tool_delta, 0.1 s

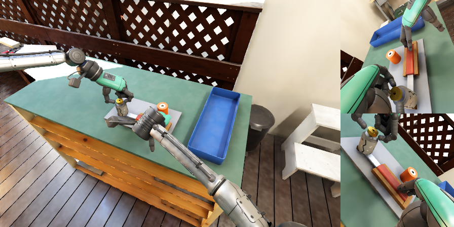R -60 493 352, 0 100 1, 8 -1 100, 96, tips 15 -12 123, 21 106 124, 4 107 125, -13 107 122, -28 104 102. L -205 459 482, -1 100 -1, -100 -1 -9, 20, tips 17 -22 107, 17 -71 108, 6 -44 74, -10 -41 66, -22 -39 60. Base. Camera 541, -1 74 68, 100 1 0

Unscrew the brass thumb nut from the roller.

R499499502501500500500t500500500m500498501 L501499501500499556499t500500500i500501500m500500499r500500499l500500500 B500500500
